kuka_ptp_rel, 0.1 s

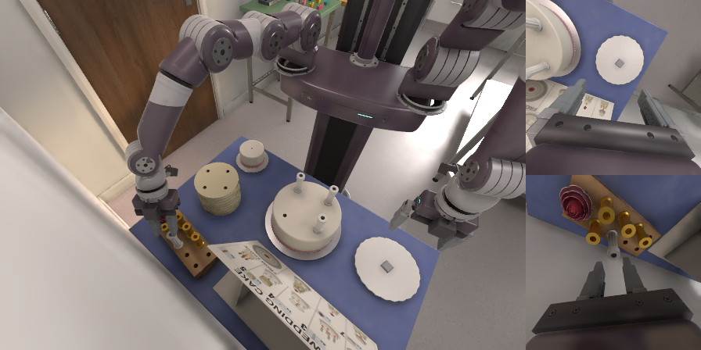R joints 14 80 -16 69 23 34 -60, 646 -286 157, 29 15 -94, -47 88 0, 34. L joints 15 22 25 108 0 25 -15, 400 278 246, 0 0 -100, 0 100 0, 94. Torso joints 765. Base. Camera 760 67 765, -53 -28 -80, -47 88 0

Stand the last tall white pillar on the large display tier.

; hold
